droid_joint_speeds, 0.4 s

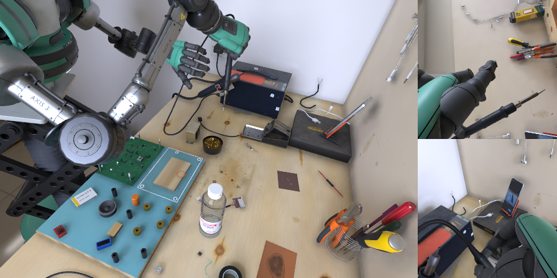R joints 64 31 -30 108 50 -83 69, 581 -66 321, 11 63 -77, 99 -17 0, 2, tips 16 35 124, 16 59 125, 7 45 62, -11 43 56, -22 42 51. L joints 47 32 -57 126 -3 -42 -12, 519 -57 250, 95 -8 -31, -2 95 -32, 0, tips 64 -95 80, 23 -80 105, 5 -84 111, -14 -78 106, -32 -69 91. Torso joints 218. Base. Camera 434 -728 558, 13 76 -64, 99 -10 7

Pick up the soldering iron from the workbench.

[0.00, 0.00, 0.00, 0.00, 0.00, 0.00, 0.00, 1.00, 0.000, 0.000, 0.000, 0.000, 0.000, 0.000, 0.000, 0.000, 0.000, 0.000, 0.000, 0.000, 0.000, 0.000, 0.000, 0.43, 0.23, -0.26, -0.42, 0.49, 1.00, -0.23, 1.00, 0.000, 0.000, 0.000, 0.000, 0.000, 0.000, 0.000, 0.000, 0.000, 0.000, 0.000, 0.000, 0.000, 0.000, 0.000, 0.000, 0.000, 0.000, 0.000]
